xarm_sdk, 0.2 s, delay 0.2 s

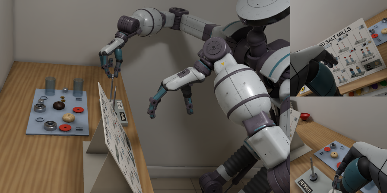R 644 -298 177, -8 36 -93, 98 22 0, 2, tips 22 41 153, 24 73 155, 9 55 83. L 563 211 251, 0 0 -100, -100 0 0, 119, tips 22 14 152, 30 -130 154, 6 -130 154. Base. Camera 1065 1231 809, -33 -85 -42, -94 30 13
right.set_servo_cartesian([644.5, -298.1, 176.6, -180.0, -21.8, 102.5])
right.set_gripper_position(16)
right.move_thumb(22.3, 41.0, 153.2)
right.move_index(24.0, 72.6, 154.8)
right.move_middle(9.0, 54.5, 82.7)
left.set_servo_cartesian([562.9, 210.7, 251.4, 180.0, 0.0, -90.0])
left.set_gripper_position(850)
left.move_thumb(21.5, 13.6, 151.9)
left.move_index(29.9, -129.6, 153.6)
left.move_middle(5.8, -130.1, 154.5)
base.move(0.0, 0.0, 0.0)

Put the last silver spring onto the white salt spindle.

right.set_servo_cartesian([644.2, -298.0, 126.9, -179.9, -21.8, 102.5])
right.set_gripper_position(0)
right.move_thumb(23.0, 45.4, 152.2)
right.move_index(24.0, 68.8, 153.7)
right.move_middle(9.0, 54.5, 82.5)
left.set_servo_cartesian([562.8, 210.7, 251.5, 180.0, 0.0, -90.0])
base.move(0.1, 0.1, 0.0)
